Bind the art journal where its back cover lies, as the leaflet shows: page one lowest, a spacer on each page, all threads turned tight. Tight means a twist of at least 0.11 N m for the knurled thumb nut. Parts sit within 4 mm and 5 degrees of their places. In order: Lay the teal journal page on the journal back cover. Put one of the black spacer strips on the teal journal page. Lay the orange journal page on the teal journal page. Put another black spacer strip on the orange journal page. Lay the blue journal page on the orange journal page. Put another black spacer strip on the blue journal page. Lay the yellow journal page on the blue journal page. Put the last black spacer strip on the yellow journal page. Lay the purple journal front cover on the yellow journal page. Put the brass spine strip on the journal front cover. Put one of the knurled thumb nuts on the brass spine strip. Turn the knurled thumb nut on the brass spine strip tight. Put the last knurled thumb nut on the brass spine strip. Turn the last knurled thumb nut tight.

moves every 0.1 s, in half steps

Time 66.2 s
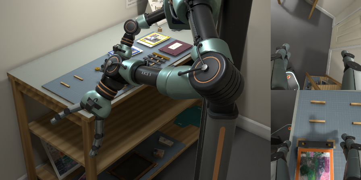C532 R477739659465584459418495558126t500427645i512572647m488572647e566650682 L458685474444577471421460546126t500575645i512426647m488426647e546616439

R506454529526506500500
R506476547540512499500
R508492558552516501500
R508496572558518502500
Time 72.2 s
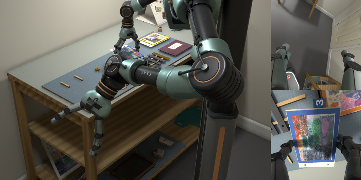C532 R491739711500600500425500433106t500436646i512559647m488559647e556637698 L458685474444577471421460546126t500575645i512426647m488426647e546616439

R512500445500410500500
R511498447498410500500
R511498447498412498500
R509498447498412498500
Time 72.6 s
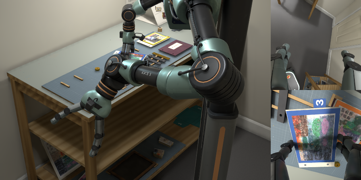C532 R493739700500600500480500402106t500436646i512559647m488559647e560638696 L458685474444577471421460546126t500575645i512426647m488426647e546616439

R509498447500412500500
R511498447500412500500
R512500445498408500500
R511498447498410500500
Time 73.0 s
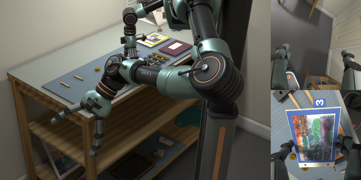C532 R495739689501600499542499409106t500436646i512559647m488559647e563641692 L458685474444577471421460546126t500575645i512426647m488426647e546616439

R511498451498420500500
R507498461498434500500
R506500473498454500500
R504500486500476502500
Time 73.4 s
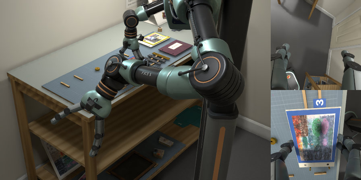C532 R496739682501600499574499433106t500436646i512559647m488559647e566644688 L458685474444577471421460546126t500575645i512426647m488426647e546616439

R503500494500490500500
hold
R500498500500500500500
hold
hold
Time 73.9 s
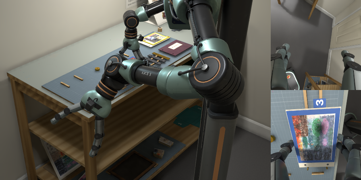C532 R496739682501600499576499435106t500436646i512559647m488559647e566645687 L458685474444577471421460546126t500575645i512426647m488426647e546616439

R495498491
R488500482502500502500
R479500473
R476500466504500503500t500509501i500492501m500491501
